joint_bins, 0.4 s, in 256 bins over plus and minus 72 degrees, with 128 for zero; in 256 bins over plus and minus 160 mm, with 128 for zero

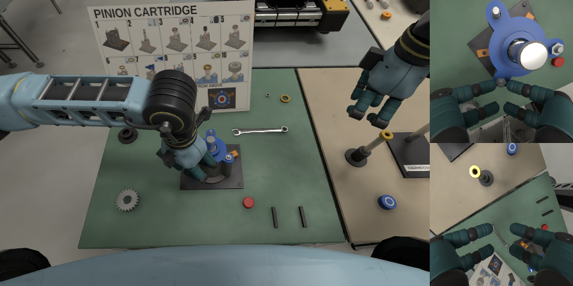R joints 93 78 -76 126 100 -103 -101, 371 -296 216, 1 0 -100, -86 51 0, 22, tips 19 -19 109, 19 19 109, -19 19 109, -19 -19 109. L joints 80 32 -87 129 -98 93 -28, 312 52 102, 0 0 -100, -57 -82 0, 13, tips 19 14 109, 19 -15 110, -19 -10 108, -19 11 107. Torso joints 663. Base. Camera 119 -3 546, 49 -1 -87, -3 -100 0

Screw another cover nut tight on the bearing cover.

128 128 128 128 128 128 128 48 128 128 128 128 128 128 128 128 128 128 128 128 128 125 128 127 128 129 170 29 128 128 128 128 128 128 128 127 128 128 129 129 127 128 128 128
